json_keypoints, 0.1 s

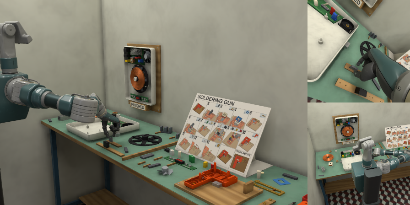R 467 -203 45, 1 0 -100, 100 1 1, 8, tips 15 31 124, 15 63 126, 6 44 74, -10 40 66, -21 39 60. Base. Camera -415 -1692 605, 60 77 -22, 79 -62 -1
{"arm": {"points": [466.0, -203.2, 165.0, 452.9, -202.9, 44.9, 480.7, -202.7, 45.1], "thumb": [14.8, 30.6, 124.1], "index": [15.5, 63.0, 125.5], "middle": [6.5, 43.8, 74.3], "ring": [-9.7, 40.1, 65.9], "little": [-21.2, 38.8, 59.9]}, "base": [0.0, 0.0, 0.000]}

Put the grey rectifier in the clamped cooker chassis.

{"arm": {"points": [466.2, -202.0, 153.4, 453.3, -201.7, 33.3, 481.3, -201.5, 33.5], "thumb": [14.8, 30.5, 124.1], "index": [15.3, 62.3, 124.9], "middle": [6.4, 43.8, 74.5], "ring": [-9.8, 40.1, 65.6], "little": [-20.9, 38.7, 59.9]}}
